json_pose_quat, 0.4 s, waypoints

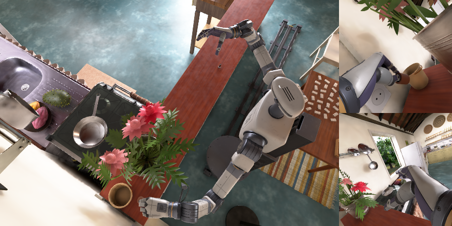R 503 -74 346, 13 94 -33, 92 1 39, 96, tips 15 -12 123, 21 106 124, 4 106 125, -13 107 122, -28 104 102. L 402 709 148, 64 33 -69, -65 -26 -72, 0, tips 15 -36 125, 17 -50 125, 6 -45 63, -10 -43 56, -22 -42 51. Base. Camera 293 646 1133, 21 -35 -91, -85 -52 0
{"right": {"position": [0.503, -0.074, 0.346], "rotation": [0.280, -0.486, -0.654, -0.508], "gripper": 0.096, "thumb": [0.015, -0.012, 0.123], "index": [0.021, 0.106, 0.124], "middle": [0.004, 0.106, 0.125], "ring": [-0.013, 0.107, 0.122], "little": [-0.028, 0.104, 0.102]}, "left": {"position": [0.402, 0.709, 0.148], "rotation": [0.340, -0.770, 0.505, -0.193], "gripper": 0.000, "thumb": [0.015, -0.036, 0.125], "index": [0.017, -0.050, 0.125], "middle": [0.006, -0.045, 0.063], "ring": [-0.010, -0.043, 0.056], "little": [-0.022, -0.042, 0.051]}, "base": [0.000, 0.000, 0.000]}

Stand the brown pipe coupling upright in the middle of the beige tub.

{"left": {"position": [0.475, 0.740, 0.149], "rotation": [0.340, -0.705, 0.589, -0.201], "thumb": [0.018, -0.055, 0.118], "index": [0.020, -0.035, 0.119], "ring": [-0.011, -0.043, 0.056], "little": [-0.022, -0.042, 0.052]}}
